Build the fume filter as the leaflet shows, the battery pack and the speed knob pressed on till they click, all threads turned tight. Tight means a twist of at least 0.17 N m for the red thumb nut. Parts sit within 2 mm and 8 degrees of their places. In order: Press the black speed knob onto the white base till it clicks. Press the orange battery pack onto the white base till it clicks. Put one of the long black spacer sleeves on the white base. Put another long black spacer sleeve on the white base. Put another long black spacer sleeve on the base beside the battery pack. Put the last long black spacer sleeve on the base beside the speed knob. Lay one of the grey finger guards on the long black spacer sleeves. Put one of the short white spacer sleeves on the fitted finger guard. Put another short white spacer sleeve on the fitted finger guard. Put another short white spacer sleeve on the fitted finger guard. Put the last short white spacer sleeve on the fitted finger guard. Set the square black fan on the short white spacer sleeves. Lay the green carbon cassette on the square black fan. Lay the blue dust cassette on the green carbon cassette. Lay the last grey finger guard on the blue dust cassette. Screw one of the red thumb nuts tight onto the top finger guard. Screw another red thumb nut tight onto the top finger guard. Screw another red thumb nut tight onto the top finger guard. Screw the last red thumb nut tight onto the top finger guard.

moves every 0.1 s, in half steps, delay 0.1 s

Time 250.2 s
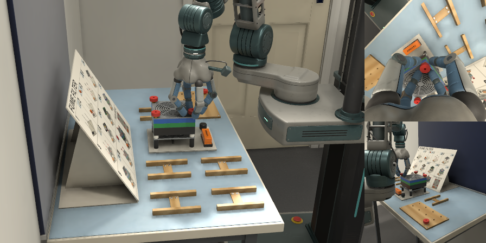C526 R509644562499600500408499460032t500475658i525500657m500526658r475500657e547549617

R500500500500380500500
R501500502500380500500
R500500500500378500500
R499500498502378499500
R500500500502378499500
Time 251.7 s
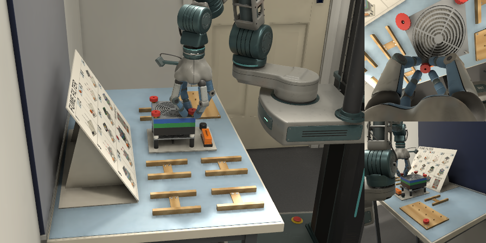C526 R509644562500600500582500558031t500475658i525500657m500525658r475500657e546549616

Rt500506500i495500500m500495500r504500500
R500500500500498500500t500501500i495500500m500495500r504500500
Rt500502499i499500500m500498499r501500500
Rt500505497i494500497m500493496r506500497
R500500500500508500500t500510495i488500493m500488493r512500494
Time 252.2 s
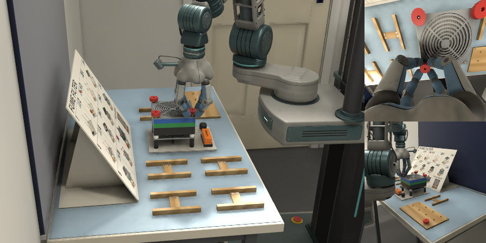C526 R509644562500600500570500571022t500479658i520500658m500520658r479500658e547549616

R500500500500550500500t500512494i485500492m500484492r515500492
R500500500500594500500
R500498500500616500500t500510495e499506503
R500498500500622500500
R500498500500622500500
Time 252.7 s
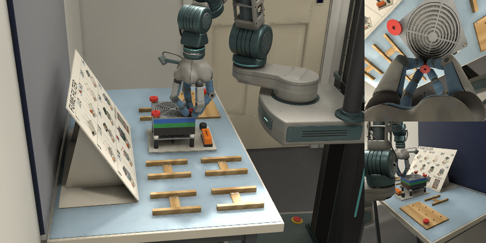C526 R509644562500600500597500522019t500481657i519500657m500519657r481500657e546549617

R500498500500622500500
R500498500500622500500
R500498500500622500500
R500498500500622500500
R500498500500622500500
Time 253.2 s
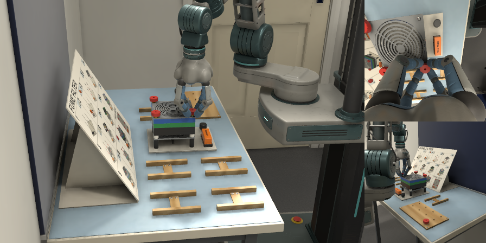C526 R509644562500600500562500422019t500481657i519500657m500519657r481500656e546549616

R500498500500622500500
R500498500500622500500
R500498500500622500500
R500498500500622500500
R500498500500622500500e500508504
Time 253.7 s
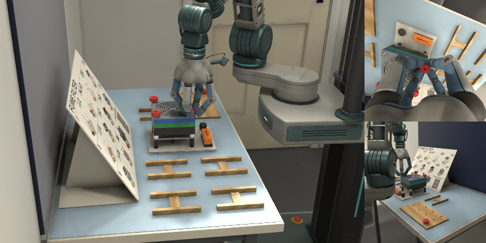C526 R509644562500600500456500410019t500481657i519500657m500519657r481500656e546549616

R501498502500622500500
R501496502498622501500
R500498500500622500500
R501498502500622500500
R501498502500622500500
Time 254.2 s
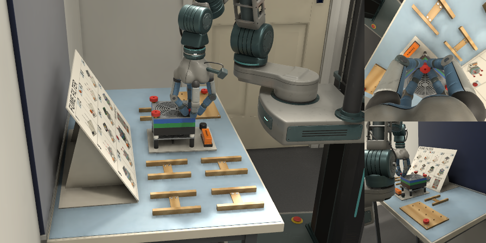C526 R509644562500600500400500501019t500481657i519500657m500519657r481500656e546550616

R501498502500622500500
R501498502500622500500
R501498502498622501500
R501498502498622501500
R501496502500622500500
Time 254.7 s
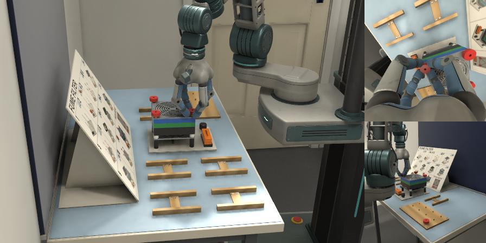C526 R509644562500600500457500590019t500481657i519500657m500519657r481500656e546549616

R500498500500616500500t500507498i489500495m500489495r510500496
R500498500500582500500t500502499i496500498m500496498r503500498
R500496500500544500500t500499500i501500500m500501500r499500500
Rt500497500i503500500m500503500r497500500
R500498500500492500500t500496500i504500500m500504500r496500500
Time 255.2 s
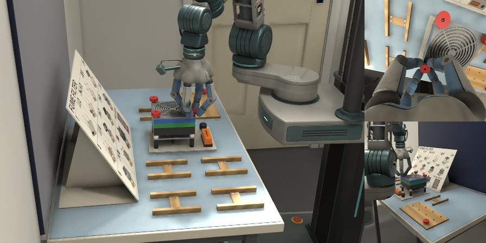C526 R509644562500600500539500592021t500480657i520500657m500520657r480500657e546549616

R500500500500446500500
R500500500500404500500i503500500m500503500r499500500
R502500499500382500500t500499500i502500500r499500500
R501500502500378500500t500499500i502500500
R500500500500378500500t500499500m500501500r499500501
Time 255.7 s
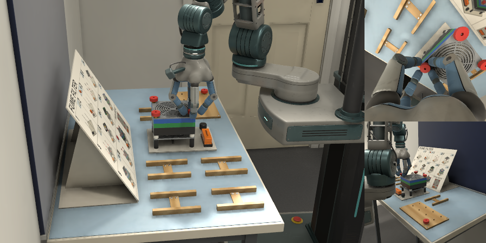C526 R509644562500600500482500598029t500476657i524500657m500524657r476500657e546549616

R500500500500378500500
R500500500500378500500
R500500500500378500500
R500500500502378499500
R500500500502378499500e499508503
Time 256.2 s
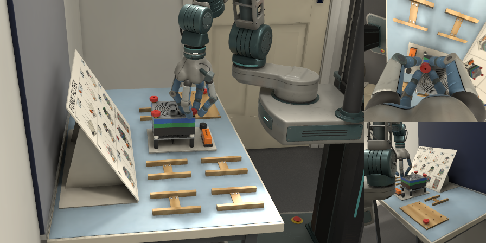C526 R509644562499600500404500526031t500475657i525500657m500525657r475500658e547549616

R500500500500378500500
R501500502500380500500
R500500500500380500500
R500500500502378499500
R501498502502378499500
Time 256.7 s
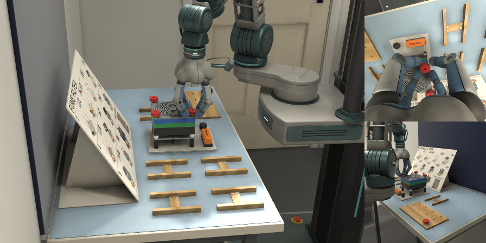C526 R509644562500600500434500425031t500475657i525500657m500525657r475500658e547549617

R500500500500378500500
R499500498500378500500
R500500500500378500500
R500500500500378500500
R500500500500378500500
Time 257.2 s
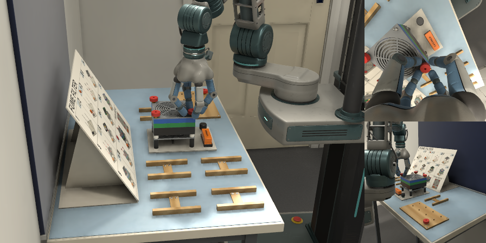C526 R509644562500600500540500408031t500475657i525500657m500525657r475500658e546549616

R500500500501378502500
R500500500501378502500
R500500500500380500500
R500498500500380500500
R500498500500378500500
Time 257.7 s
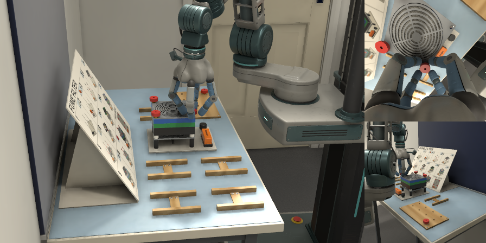C526 R509644562500600500600500496031t500475657i525500657m500525657r475500658e546549616

R500500500500384500500t500505500i496500500m500495500r506500500
R500500500500422500500
R500500500500462500500t500505500i496500500m500495500
R500500500500486500500t500505500i495500500m500495500r506500500
Rt500501500m500495500r501500499
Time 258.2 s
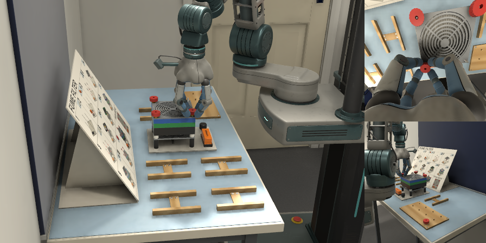C526 R509644562500600500571500570023t500479658i522500657m500521658r479500658e546549616

Ri498500500m500500499
Rt500504497i495500497m500494496r507500496
Rt500509496i490500495m500489494r514500494
Rm500488495
R501498502500528500500t500507497r512500495
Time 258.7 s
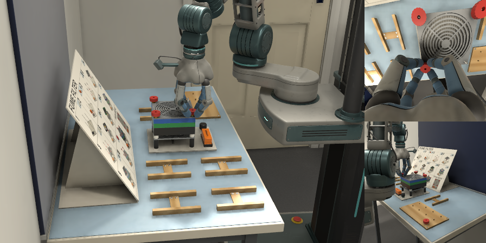C526 R509644562500600500570500571019t500481657i519500657m500519657r481500657e546549616

R501498502500574500500e500508504
R500500500500608500500t500508497i490500495m500489495r512500494
R501500502498620501500t500508496i488500494m500487493r514500493
R500500500500622500500t500510496i487500494m500486493r515500493
R501498502500622500500t500510495i486500493m500485492r516500492
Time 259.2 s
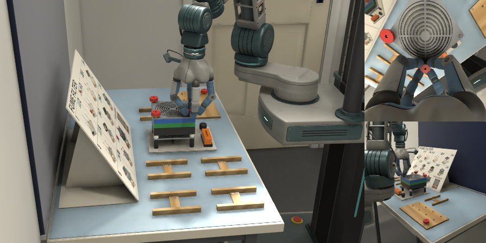C526 R509644562500600500600500499019t500481657i519500657m500519657r481500657e547550617

R501498502500622500500m500485493
R500500500500622500500
R500498500500622500500
R500498500500622500500
R500498500500622500500
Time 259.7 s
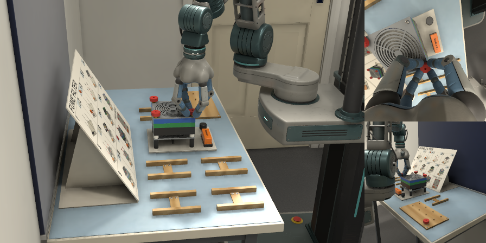C526 R509644562499600500543500410018t500482657i519500657m500519657r482500657e547549616

R500498500500622500500
R500498500500622500500
R500498500498622501500
R500498500498622501500
R500498500499622498500
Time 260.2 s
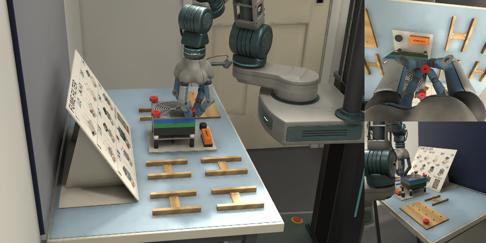C526 R509644562499600500437500422018t500482657i519500657m500519657r482500657e547549616

R500498500499622498500e499504503
R500498500500622500500
R500498500498622501500
R500498500500622500500
R500498500500622500500
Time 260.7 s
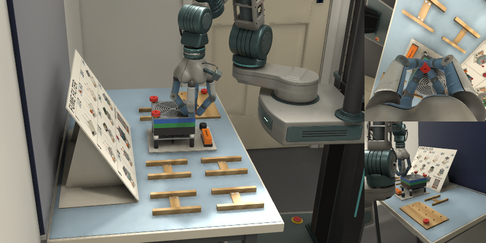C526 R509644562500600500403500523018t500482657i519500657m500519657r482500657e547549616

R500498500500622500500
R500498500498622501500
R500498500498622501500
R500498500500622500500e500504504
R500498500500622500500
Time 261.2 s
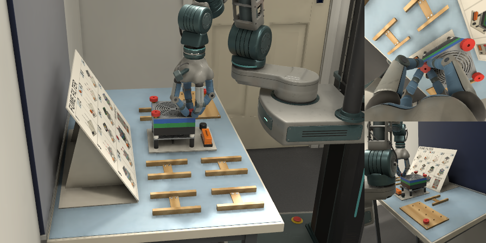C526 R509644562500600500479500598018t500482657i519500657m500519657r482500657e547549616

R500498500500600500500t500505498i493500497m500492497r508500497
R500498500500564500500t500501500i499500500m500501500r499500500
R501498502500528500500t500498500i502500500m500502500r498500500
R501498502500506500500t500496500i504500500m500504500r496500500
R500500500500470500500t500496499i505500499m500504499r496500499
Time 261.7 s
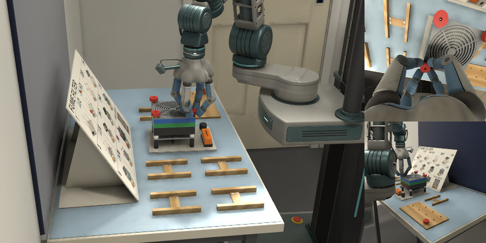C526 R509644562500600500541500591022t500480658i521500657m500521658r479500658e546549616

R500500500500422500500
R500500500500390500500t500497500i502500500r497500500
R500500500500380500500
R501500502500378500500m500501500
R501500502500378500500
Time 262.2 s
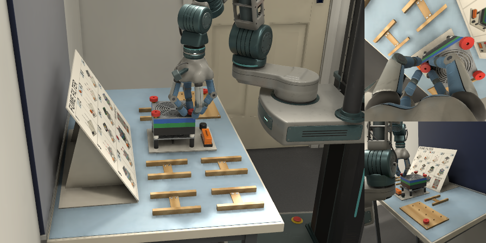C526 R509644562500600500461500592030t500475657i525500657m500524657r475500657e546549616

R500500500500378500500
R500500500500378500500
R500500500500378500500
R500500500500378500500
R500500500500378500500
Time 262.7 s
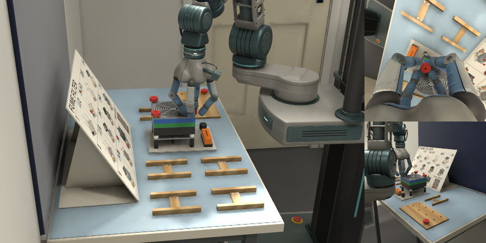C526 R510644562500600500400500505031t500475657i525500657m500525657r475500658e547549616

R500500500500378500500
R498498501500378500500
R497498499500378500500
R499500498501378502500
R502500499501378502500i501500500
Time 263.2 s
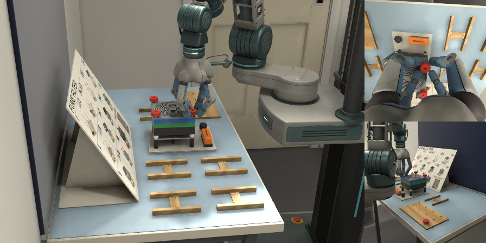C526 R509644562500600500453500412031t500475657i525500657m500525657r475500658e547549616

R503500501502380499500
R500500500502380499500
R499500498500378500500
R500500500500378500500
R501500502500378500500
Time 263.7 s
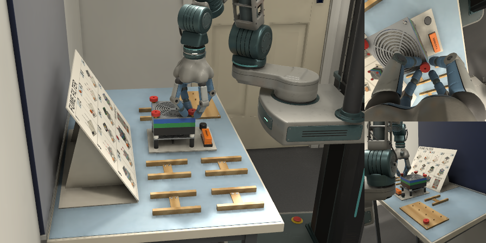C526 R509644562500600500559500419031t500475657i526500657m500525657r475500658e546549616

R500500500500378500500e500506504
R500500500500378500500
R501500502500378500500
R499500498500378500500
R500500500500378500500
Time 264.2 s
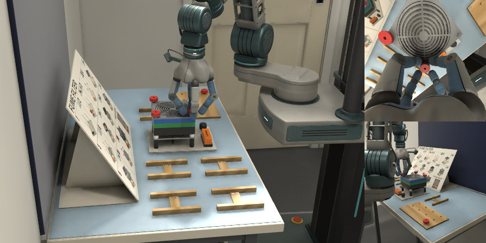C526 R509644562500600500598500518031t500475657i526500657m500525657r475500658e546550616

R501500502500402500500t500504500i496500500m500496500r505500500
R500500500498444501500
R500500500498476501500t500504500r505500500
R501500502500492500500t500504500i496500500m500496500r506500500
Rt500504500i496500500m500496500r503500499
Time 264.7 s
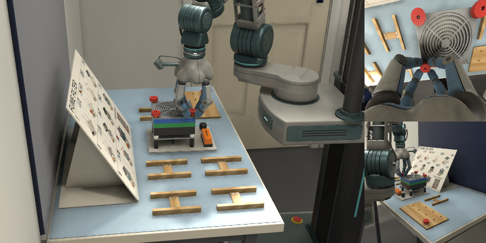C526 R509644562500600500571500571024t500479657i522500657m500522657r479500658e547549617

R500500500t500499500i496500500m500496500r500500499
Rt500502499i498500499m500498499r505500498
R500500500500528500500t500506497i493500496m500493496r511500495
R500500500500574500500t500508496i491500495m500491495r513500494
R498500501500608500500i490500495m500491495
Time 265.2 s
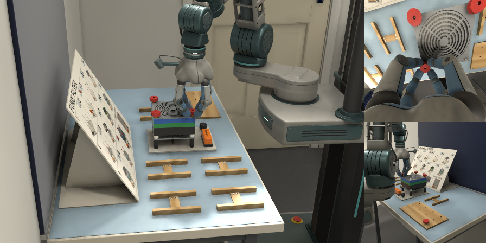C526 R509644562500600500580500560020t500480657i520500657m500519657r481500657e547549616

R498500501500620500500t500507497i489500495m500490495r513500494
R501498502500622500500t500508497i488500495m500489495r514500494
R501498502500622500500i488500494m500488494r514500493
R501498502500622500500t500508496e499508503
R501498502500622500500
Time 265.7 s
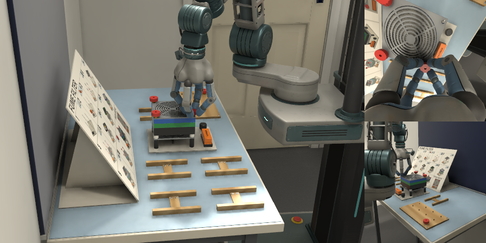C526 R509644562500600500590500456019t500481657i519500657m500519656r482500657e546549616

R501498502500622500500
R500498500500622500500
R501498502500622500500
R501498502500622500500
R501498502500622500500
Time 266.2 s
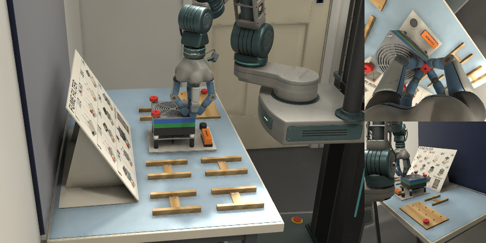C526 R509644562499600500499500400019t500481656i519500657m500519656r482500657e547550617

R501498502500622500500
R501498502499622498500
R502498499497622499500
R502498499500622500500
R502498499500622500500
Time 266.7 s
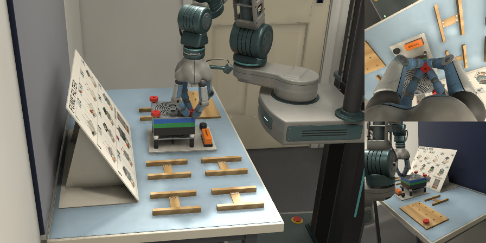C526 R509644562500600500409500458019t500481656i519500657m500519656r482500657e546549616

R500498500500622500500
R500498500498622501500
R500498500498622501500
R500498500500622500500e502502503
R500498500500622500500
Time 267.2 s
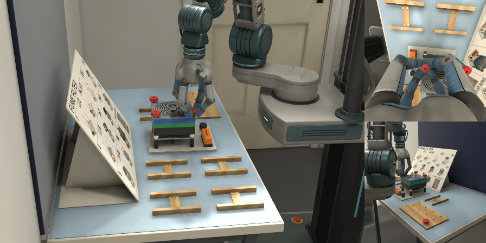C526 R509644562500600500423500563019t500481656i519500657m500519656r482500657e546549616

R500498500500622500500
R500498500500622500500
R500498500500622500500
R500498500499600503500t500504498i494500497m500494497r507500497
R500498500501562502500t500501500i499500500m500501500r499500500
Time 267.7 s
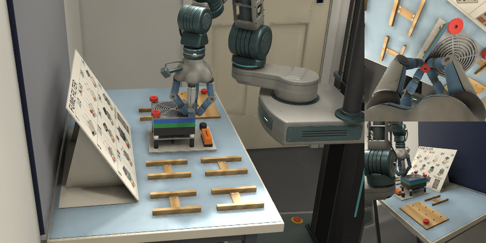C526 R509644562500600500522500598019t500481656i519500657m500519656r482500657e546549616

R500498500500528500500t500498500i502500500m500502500r498500500
R498498501500506500500t500496500i504500500m500504500r496500500
R501498502500470500500
R500500500500422500500i502500500
R500500500500390500500i501500500r497500500
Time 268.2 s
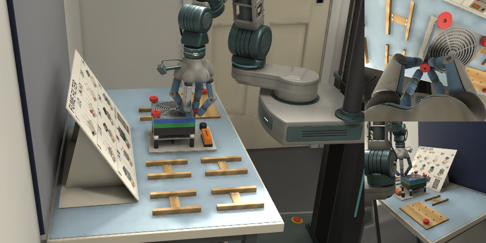C526 R509644562500600500525500597027t500477657i523500657m500522657r478500657e547548616

R500500500500380500500t500499500i501500500m500502500
R500500500500378500500m500502501
R500500500502378499500t500499501i501500501
R500500500502378499500i501500501
R500500500500378500500e498510505
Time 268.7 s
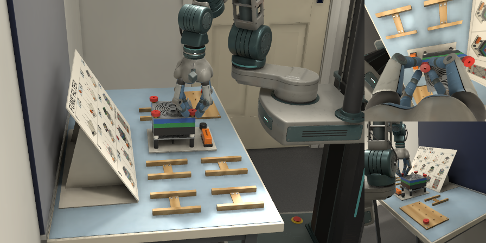C526 R509644562500600500425499566030t500475657i524500657m500525657r475500658e547549616

R500500500500378500500t500499500
R502500503500378500500
R501500497500378500500
R499500498500378500500
R501498502500378500500
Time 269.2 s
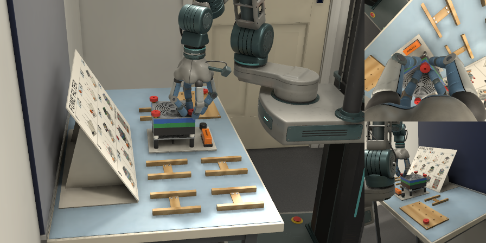C526 R509644562499600500404500471032t500474658i525500658m500525658r475500658e547549617

R500500500502378499500
R500500500502378499500
R500500500500380500500
R500500500500380500500
R500500500501378502500
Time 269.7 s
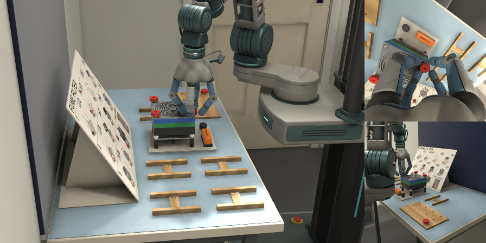C526 R509644562500600500495500400032t500474658i525500658m500525658r475500658e547549617

R500500500501378502500
R500500500500378500500
R500500500502378499500
R500500500500378500500
R500500500500378500500
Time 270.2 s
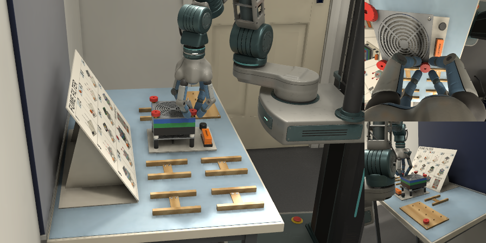C526 R509644562500600500588500453032t500474658i525500658m500525658r475500658e546549616

R501500502500378500500
R500500500500378500500
R500498500500380500500
R500498500500402500500t500505500i494500500m500495500r505500500
R500500500500442500500
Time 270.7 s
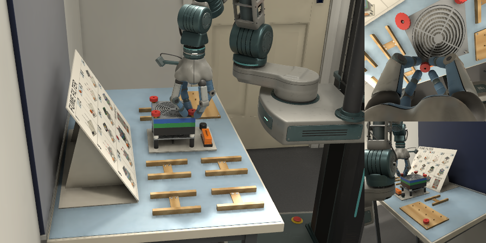C526 R509644562500600500582500557032t500474658i525500658m500525658r475500658e546549616

R500500500500476500500t500505500i494500500m500495500r505500500
Rt500505500m500495500r505500500
Rt500501500i500500499m500495500r503500500
Rt500502499i496500498m500498499r502500499
Rt500505497i491500496m500493496r507500496
R500500500498526501500t500509496i485500494m500489494r512500494e502504503
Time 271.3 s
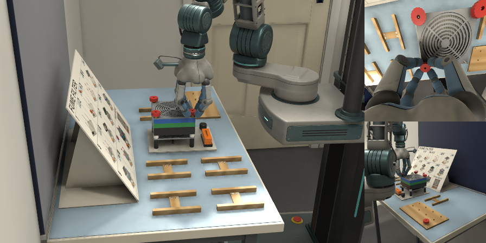C526 R509644562500600500571499571022t500479658i521500658m500520658r480500658e546549616

R500500500499574503500t500510496i484500493m500486493r515500493
R500500500500608500500t500509496r514500493
R500500500500620500500
R500498500500622500500
R500498500500622500500
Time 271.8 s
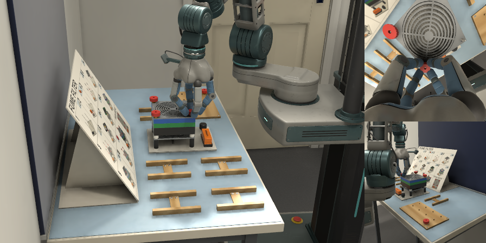C526 R509644562500600500599500511019t500481657i519500658m500519657r481500657e547549616

R500500500500622500500e499506503
R500498500500622500500
R501498502498622501500
R500500500500622500500
R500498500500622500500
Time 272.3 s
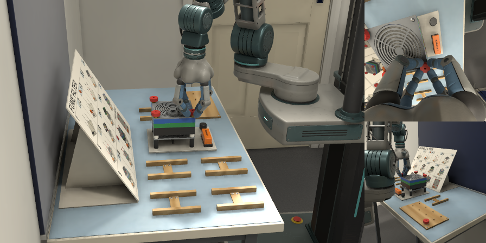C526 R509644562499600500552500415019t500481657i519500658m500519657r481500657e547550617

R500498500500622500500
R500498500500622500500
R501498502498622501500
R501498502498622501500
R501498502500622500500
